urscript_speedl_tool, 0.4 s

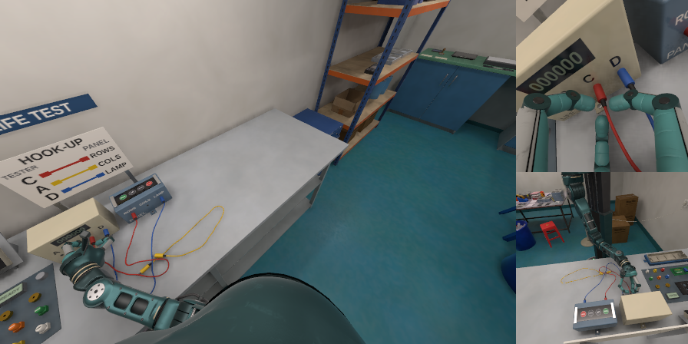R -593 635 226, -56 52 64, 65 76 -4, 22, tips 0 -19 137, 16 9 136, -17 10 136. Base. Camera 682, 0 74 68, 100 0 0

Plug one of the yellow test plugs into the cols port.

speedl(in_tool([0.001, -0.010, -0.022, 0.00, 0.00, 0.00]), a=5)
rq_move(216)
set_thumb([0.000, 0.000, 0.000])
set_index([0.000, 0.000, 0.000])
set_middle([0.003, 0.000, 0.002])
set_base([0.000, 0.000, 0.000])
